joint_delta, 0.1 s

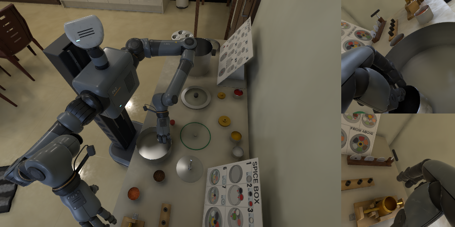R joints -33 75 70 134 78 -103 50, 354 -487 308, 0 0 -100, 83 -55 0, 96, tips 17 -13 122, 29 106 123, 6 107 125, -18 107 121. L joints 77 48 -80 123 -130 42 -134, 371 -113 46, 8 -17 -98, -47 86 -19, 0, tips 17 -44 120, 25 -58 124, 6 -56 123, -14 -43 56. Torso joints 560. Base. Camera 596 -439 898, -24 49 -84, 92 38 -5

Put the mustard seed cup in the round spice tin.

R500500499499500501500500t500500500 L499500499499499500500500t500502500i500499500m500499500r500500500
